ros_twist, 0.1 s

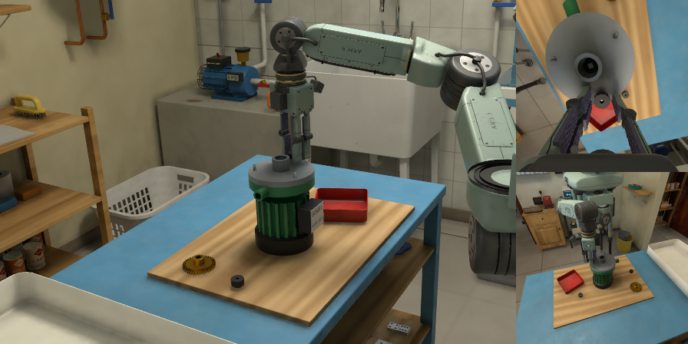R 688 -260 209, 0 0 -100, 90 -43 0, 35. Base. Camera 170 943 676, 42 -83 -37, -90 -43 -6

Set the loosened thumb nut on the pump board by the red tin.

twist: {linear: {x: 0.000, y: 0.000, z: 0.000}, angular: {x: -0.01, y: 0.00, z: -0.27}}
gripper: {position: 0.020}
cmd_vel: {linear: {x: 0.000, y: 0.000}, angular: {z: 0.00}}
